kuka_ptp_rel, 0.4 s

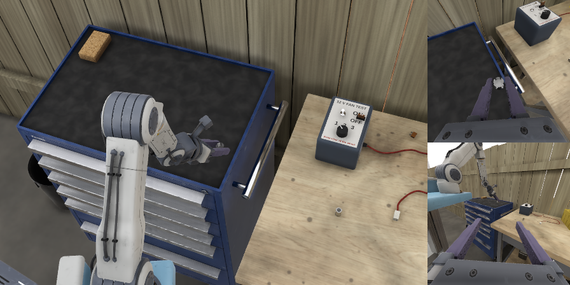R joints 16 57 99 61 98 23, 650 -75 239, -24 97 -7, 97 23 -4, 80. L joints 77 38 127 135 29 17, 471 630 146, 47 47 -75, 71 -70 0, 28. Torso joints 862. Camera 543 -215 1428, -6 56 -83, 100 -2 -9

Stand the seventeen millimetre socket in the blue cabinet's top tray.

L: PTP_REL {A1 5.22, A2 6.85, A3 -3.79, A4 2.11, A5 2.83, A6 -4.04}
L: GRIP(17.8)
